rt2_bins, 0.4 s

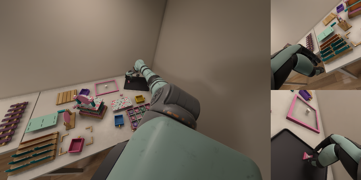R 443 -624 36, 0 0 -100, 95 32 0, 9, tips 13 24 104, 13 55 105, 5 37 62. L 423 238 195, 0 0 -100, -93 38 0, 14, tips 13 -26 105, 17 -52 106, 3 -52 106. Base. Head -59 46. Camera 65 -70 637, 31 -59 -75, -85 -52 5

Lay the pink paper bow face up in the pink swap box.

0 128 128 114 127 127 126 227 128 128 128 128 128 128 128 128 128 128 128 128 128 128 128 210 128 128 128 128 128 128 128 128 128 128 128 128 128 128
